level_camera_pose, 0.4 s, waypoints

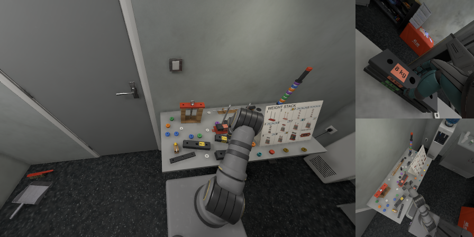R 351 744 350, 0 100 0, 0 0 -100, 42, tips 13 15 104, 17 68 105, 3 72 105. Base. Camera 789, 0 75 66, 100 0 0
R588686337500600500500500400042t500500500i500500500m500500500 B500500500

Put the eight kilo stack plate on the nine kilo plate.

R591661336501600500545500411027t503534488i500476495m500487498
